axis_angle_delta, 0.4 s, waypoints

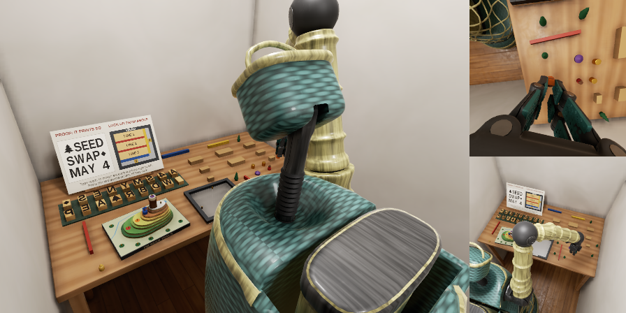R 507 -488 169, -1 0 -100, 91 -42 -1, 12. Base. Camera -219 348 740, 69 -54 -49, -59 -80 5

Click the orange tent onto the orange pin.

position: 4.7 6.4 -1.0; rotation: 0.01 -0.01 1.00 29.5; gripper: 0.0
base: 0.0 0.0 0.0
